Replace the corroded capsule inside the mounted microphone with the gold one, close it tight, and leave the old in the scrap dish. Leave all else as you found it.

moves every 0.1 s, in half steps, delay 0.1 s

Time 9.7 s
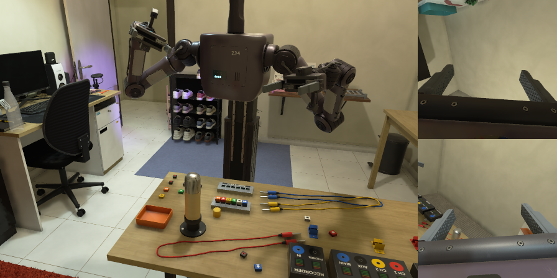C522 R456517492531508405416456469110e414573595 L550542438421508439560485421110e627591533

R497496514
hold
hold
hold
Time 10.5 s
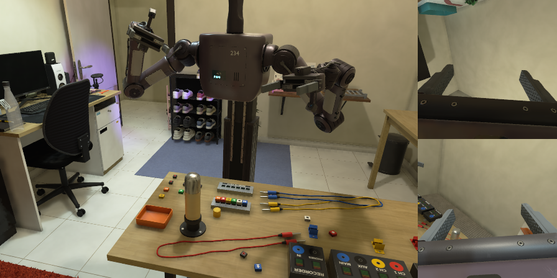C522 R454517492531508405415457469110e414573595 L548542438421508439560485421110e627590531

L475520502512500485500
L463526498515500479500
L456532498520502475500
L453534501521502474500e519410400
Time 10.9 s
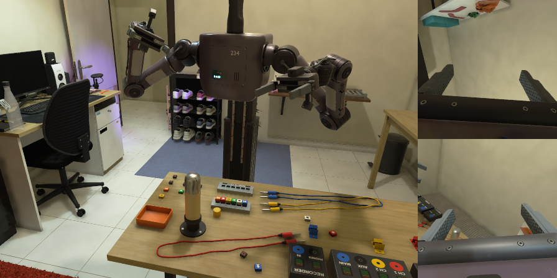C522 R454517492530509405415457469110e414573595 L543546437423521440558485420110e631584524

R501498509 L458534501523500473500e505406397
L465532501521498474500e487412402
L468532499518498476500e462436408
L464532499518500476500e428462403
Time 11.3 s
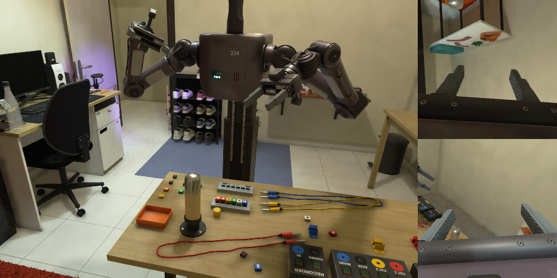C522 R454517491530509405415457469110e414573595 L532553436430546445556488418075e635566507

L457532499520502473500e409470399
L451532501520502473500e401460405
L449530502520502473500e412444419
L453528504521502474500e423420433
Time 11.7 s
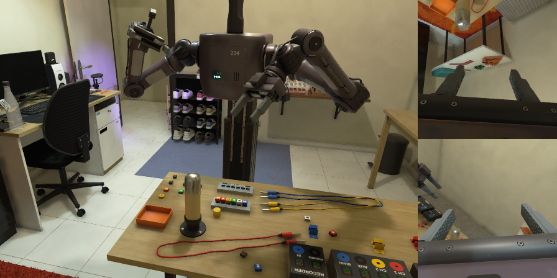C522 R454517491530509405415457469110e414573595 L523561434441567454554489416075e623555490

L457526504520500475500e424408444
L458526501519500474500e411410450
Re500500486 L456528502520500473500e396412457
L456530502522500472500e384416468
